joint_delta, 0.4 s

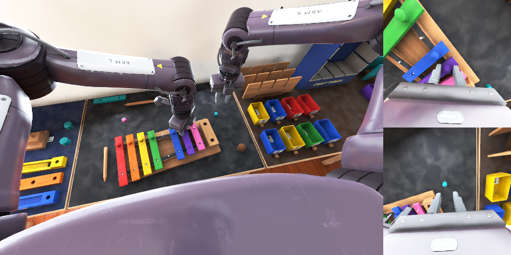R joints 112 40 -123 99 -69 14 -27, 499 -214 874, 0 0 -100, -10 -100 0, 30. L joints 99 3 -113 92 -67 8 52, 424 -39 816, 0 0 -100, 80 -60 -1, 30. Torso joints 668. Base. Camera 122 -14 1362, 48 -9 -87, -19 -98 0

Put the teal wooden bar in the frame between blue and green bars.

R500501500501500500501500 L501502501503500499501500 B500500500
